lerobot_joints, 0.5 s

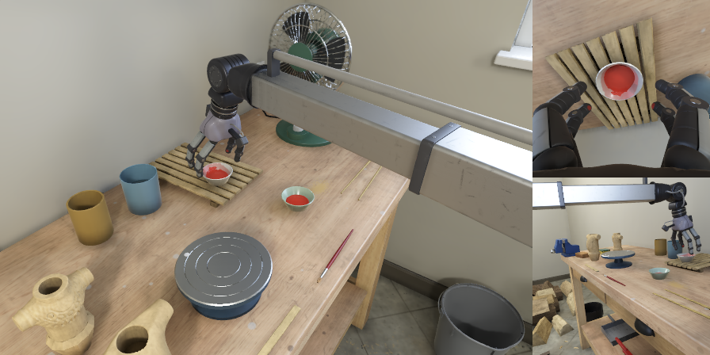R joints -32 306 316 2 -74 -90, 1037 626 964, 21 17 -96, -53 85 3, 97, tips 19 -56 147, 18 56 147, -18 56 146, -18 -56 147. Torso joints 870. Camera 223 650 1463, 81 -15 -56, -18 -98 1
{"j1.pos": -32.0, "j2.pos": 305.9, "j3.pos": 316.2, "j4.pos": 1.8, "j5.pos": -74.3, "j6.pos": -89.9, "grip.pos": 77, "thumb_x.pos": 18.6, "thumb_y.pos": -56.4, "thumb_z.pos": 146.9, "index_x.pos": 18.4, "index_y.pos": 56.2, "index_z.pos": 146.8, "middle_x.pos": -18.4, "middle_y.pos": 55.6, "middle_z.pos": 146.5, "ring_x.pos": -18.4, "ring_y.pos": -55.7, "ring_z.pos": 146.6, "t1.pos": 870.5}

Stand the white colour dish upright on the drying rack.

{"j1.pos": -32.0, "j2.pos": 306.5, "j3.pos": 316.8, "j4.pos": 1.8, "j5.pos": -74.5, "j6.pos": -89.8, "grip.pos": 77, "thumb_x.pos": 18.6, "thumb_y.pos": -56.5, "thumb_z.pos": 146.9, "index_x.pos": 18.4, "index_y.pos": 56.6, "index_z.pos": 146.7, "middle_x.pos": -18.4, "middle_y.pos": 56.0, "middle_z.pos": 146.4, "ring_x.pos": -18.4, "ring_y.pos": -56.0, "ring_z.pos": 146.5, "t1.pos": 928.4}
